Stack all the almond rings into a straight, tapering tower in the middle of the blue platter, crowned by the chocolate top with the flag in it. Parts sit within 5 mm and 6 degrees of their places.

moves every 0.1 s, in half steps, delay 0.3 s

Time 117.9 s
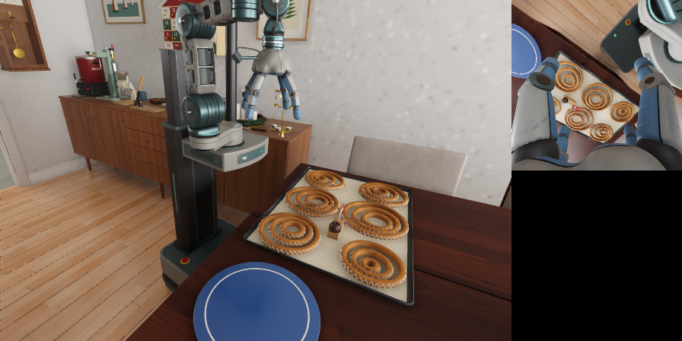C525 R511539439500600500561500579160t500407658i593500658m500593658r407500658e454483476

hold
B500500498
B500500492
B499500483
B499500474
B498500467
B498500460
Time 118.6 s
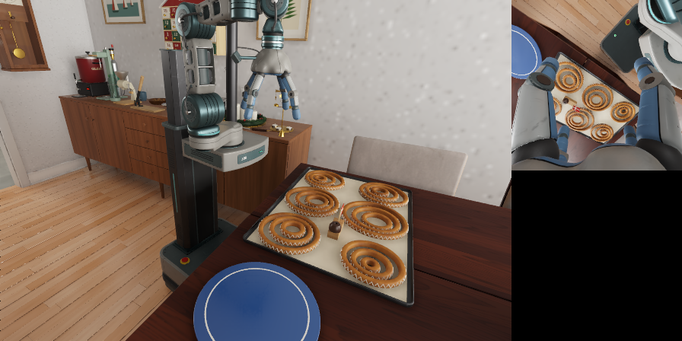C525 R509539438500600500563500578160t500407658i593500658m500593658r407500658e452483476

R498500499 B498500454
B498500447
B497500442
B496500436
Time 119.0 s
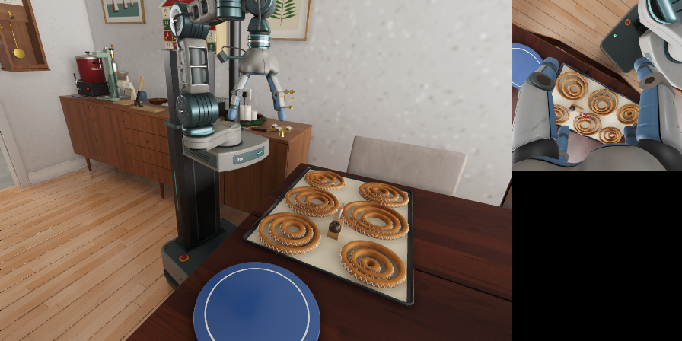C525 R498539433500600500572500570160t500407658i593500658m500593658r407500658e446483478

B496500431
B497500427
B497500424
R498500500 B496500422
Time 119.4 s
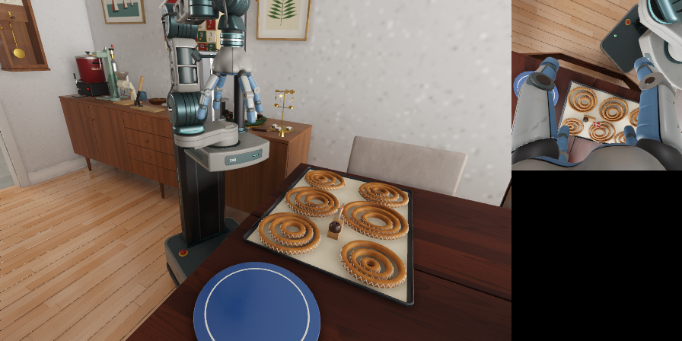C525 R479539429500600500584500554160t500407658i593500658m500593658r407500658e437483483

B496500419
B496500418
B496500418
B496500419
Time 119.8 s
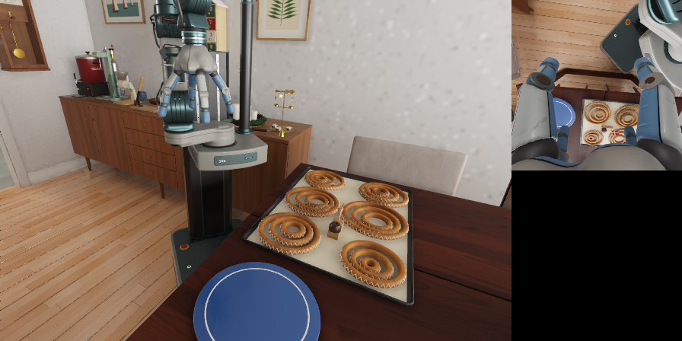C525 R455539428500600500595500533160t500407658i593500658m500593658r407500658e428483490

B496500420
B496500422
B496500426
B496500430
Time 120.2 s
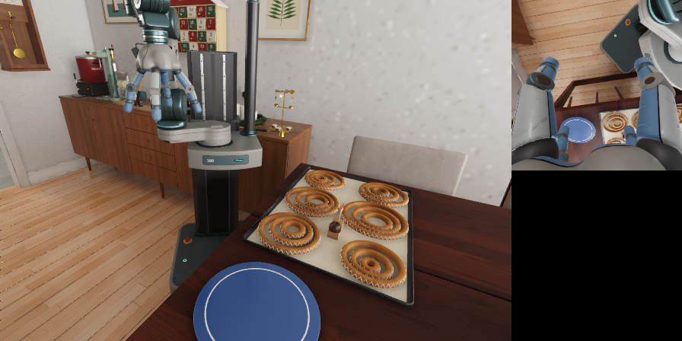C525 R431539433500600500600500508160t500407658i593500658m500593658r407500658e420483501

B497500434
B497500439
R502500499 B497500445
B497500452
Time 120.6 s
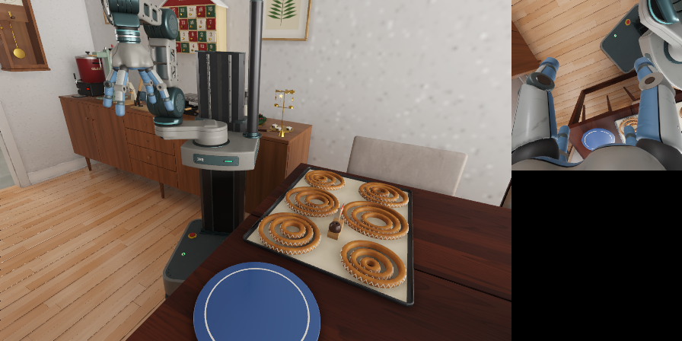C525 R409539444500600500599500484160t500407658i593500658m500593658r407500658e415483511

B498500459
B498500466
B499500473
R501498499 B499500481
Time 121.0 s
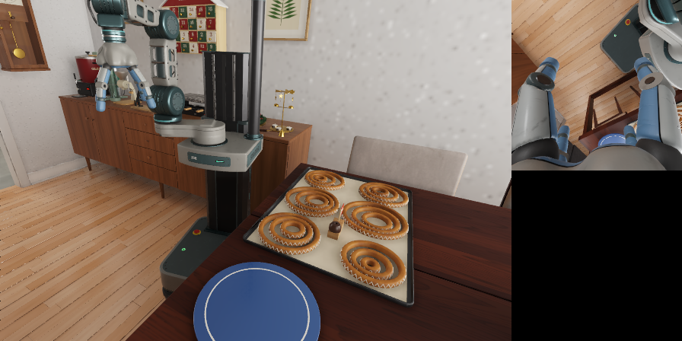C525 R399539452500600500596500471160t500407658i593500658m500593658r407500658e413483519

B499500489
R501500499 B501500495
B509500489
B520500473
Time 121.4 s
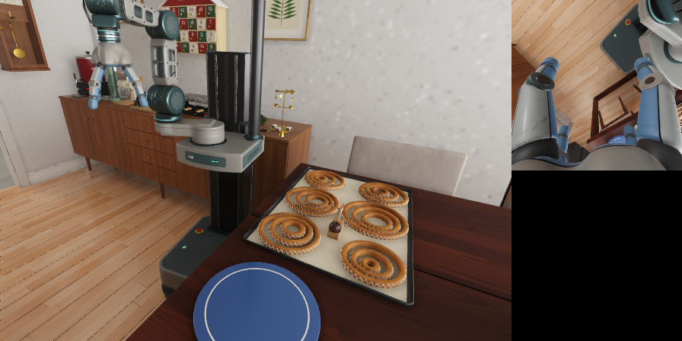C525 R395539456500600500594500465160t500407658i593500658m500593658r407500658e413483522

R497502497 B531499456
B540498444
B545497438
B547497436
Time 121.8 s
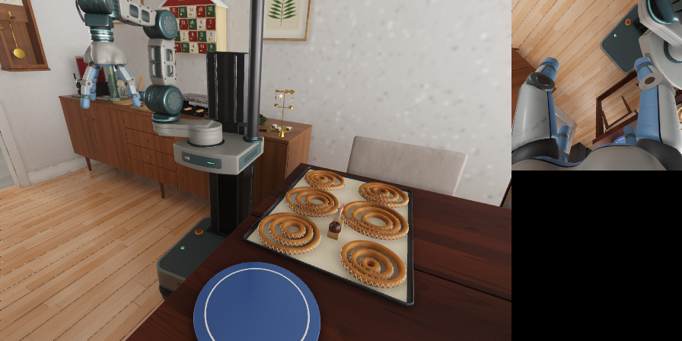C525 R386539453500600500591500458160t500407658i593500658m500593658r407500658e409483518

R499500502 B546498440
B541498447
B532499456
B521499471
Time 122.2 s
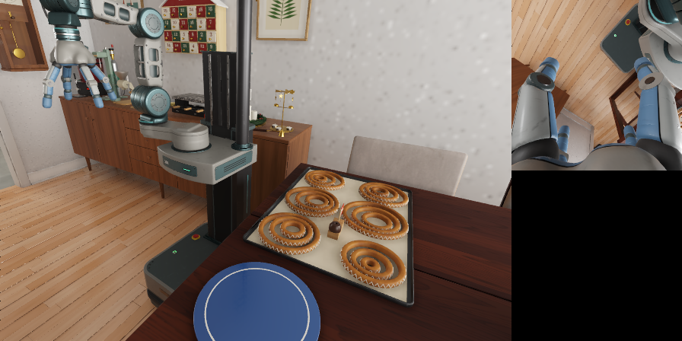C525 R364539450500600500581500441160t500407658i593500658m500593658r407500658e399483509

R504498502 B509500488
R504498500 B501500501
B499500509
B501500515
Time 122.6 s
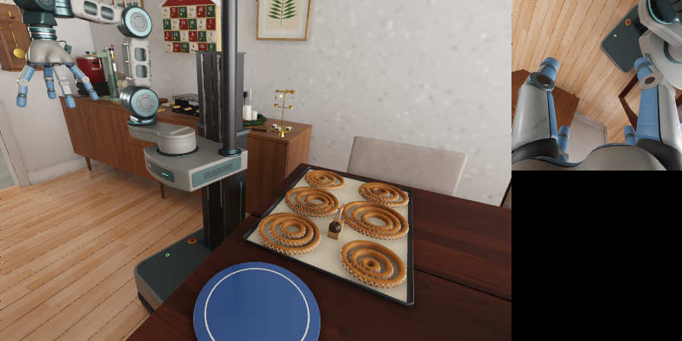C525 R352539450500600500575500434160t500407658i593500658m500593658r407500658e394483505

B502500520
R499500497 B502500526
B503500533
B503500539
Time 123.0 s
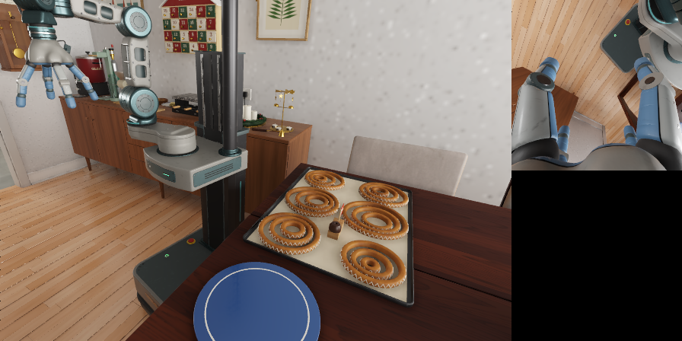C525 R355539446500600500578500438160t500407658i593500658m500593658r407500658e393483503

B503500544
B504500548
B505500553
R501500498 B505500558
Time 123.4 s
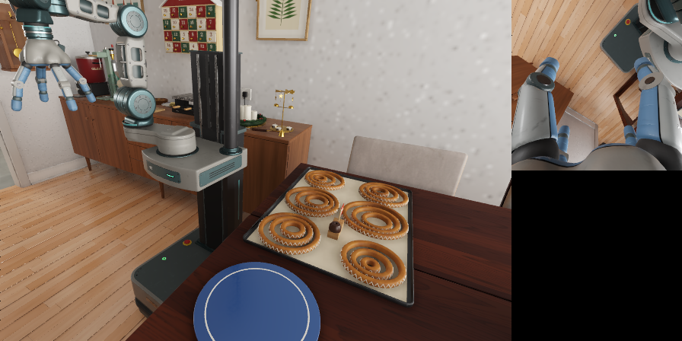C525 R360539436500600500584500446160t500407658i593500658m500593658r407500658e392483497

B505500563
B505500567
B506500570
B506500573
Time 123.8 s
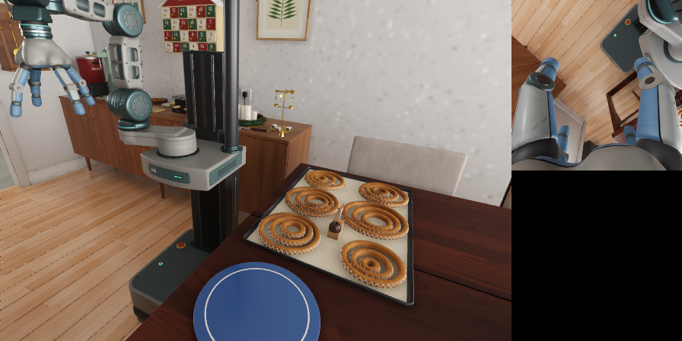C525 R371539422500600500592500462160t500407658i593500658m500593658r407500658e391483487

B506500577
B507500580
B507500581
B507500583
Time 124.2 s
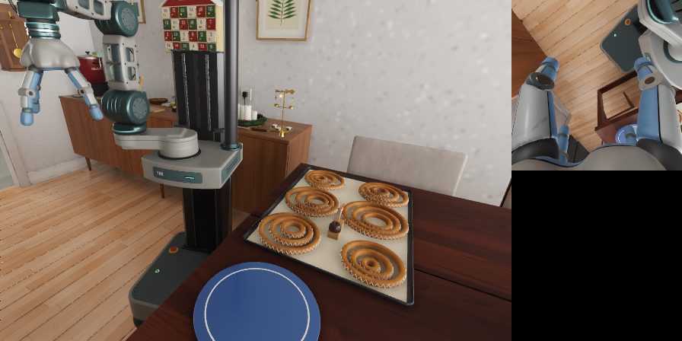C525 R390539405500600500599500486160t500407658i593500658m500593658r407500658e393483475

B507500584
B507500585
B507500585
B507500585
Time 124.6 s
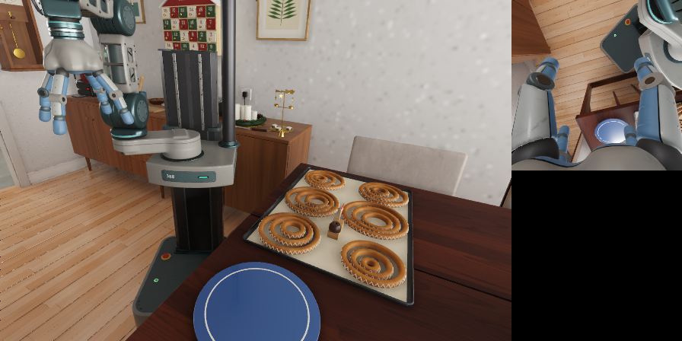C525 R410539394500600500600500509160t500407658i593500658m500593658r407500658e398483462

B507500584
B507500583
B507500581
B507500579
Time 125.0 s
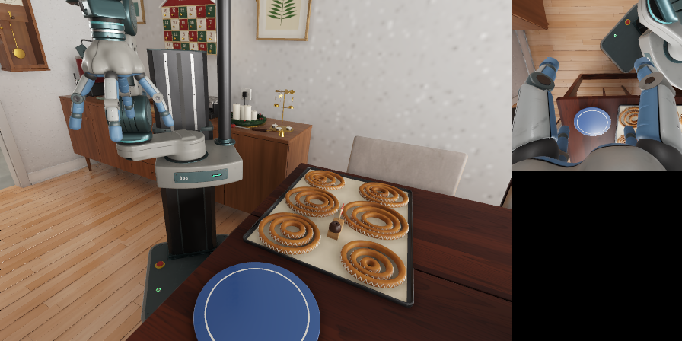C525 R435539388500600500594500534160t500407658i593500658m500593658r407500658e406483450

B506500576
B506500573
B506500569
B506500566
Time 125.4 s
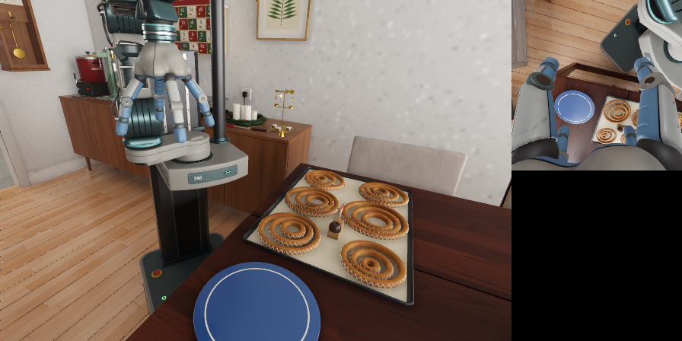C525 R460539388500600500583500555160t500407658i593500658m500593658r407500658e417483442

B505500562
R500500500 B505500557
B505500551
B504500546
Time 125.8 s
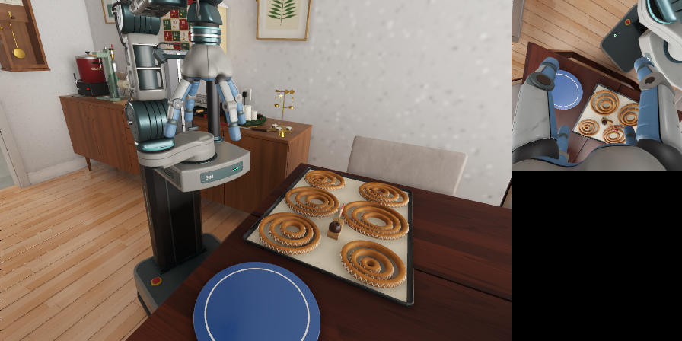C525 R480539393500600500570500571160t500407658i593500658m500593658r407500658e427483436

B503500541
B503500535
B503500528
B503500522
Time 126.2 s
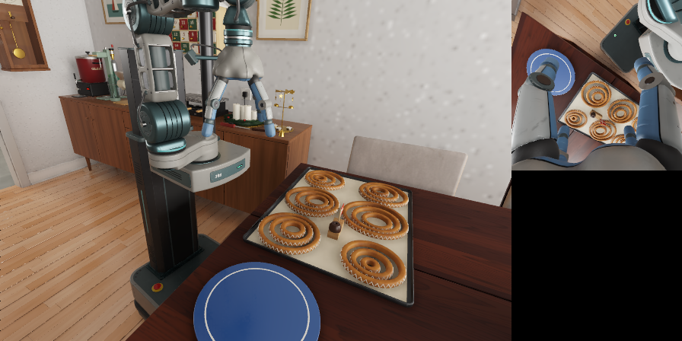C525 R493539399500600500559500580160t500407658i593500658m500593658r407500658e435483434

R498500499 B502500517
B501500511
B500500505
hold
